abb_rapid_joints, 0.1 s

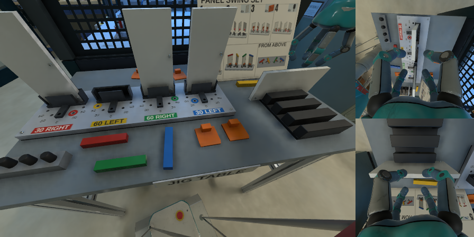R joints 32 98 -49 110 92 -70 -10, 348 -506 142, 0 0 -100, 84 55 0, 46, tips 0 -30 123, 29 0 123, 0 29 123, -29 0 123. L joints 98 42 -77 59 -75 99 73, 567 207 336, -6 -3 -100, 82 57 -6, 52, tips 0 32 123, 33 0 123, 0 -33 123, -33 0 123. Torso joints 498. Base. Head -21 49. Camera 149 -28 285, 62 -24 -75, -36 -93 0
T_ROB_R: MoveAbsJ [32.0,97.8,-48.7,110.4,92.3,-69.5,-9.5], vmax, fine, tool0;
T_ROB_R: g_MoveTo 45.5;
T_ROB_R: Set_thumb [0.0,-29.6,122.9];
T_ROB_R: Set_index [29.1,0.0,122.9];
T_ROB_R: Set_middle [0.0,29.3,122.6];
T_ROB_R: Set_ring [-29.4,0.0,122.8];
T_ROB_L: MoveAbsJ [98.0,42.0,-76.6,58.5,-75.5,99.1,72.6], vmax, fine, tool0;
T_ROB_L: g_MoveTo 51.8;
T_ROB_L: Set_thumb [0.0,32.4,122.6];
T_ROB_L: Set_index [32.5,0.0,122.7];
T_ROB_L: Set_middle [0.0,-32.8,122.9];
T_ROB_L: Set_ring [-32.6,0.0,123.0];
Set_torso [497.9];
Set_base [0.0,0.0,0.0];
Set_head [-21.0,48.5];

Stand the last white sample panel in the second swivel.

T_ROB_R: MoveAbsJ [30.6,96.1,-49.8,109.7,90.0,-67.7,-9.0], vmax, fine, tool0;
T_ROB_R: g_MoveTo 46.0;
T_ROB_R: Set_thumb [0.0,-29.8,123.0];
T_ROB_R: Set_index [29.5,0.0,122.9];
T_ROB_R: Set_middle [0.0,29.7,122.7];
T_ROB_R: Set_ring [-29.7,0.0,122.9];
T_ROB_L: g_MoveTo 52.3;
T_ROB_L: Set_thumb [0.0,32.3,122.6];
T_ROB_L: Set_index [33.5,0.0,122.5];
T_ROB_L: Set_middle [0.0,-33.6,122.7];
T_ROB_L: Set_ring [-33.5,0.0,122.9];
Set_base [0.0,-0.1,0.0];
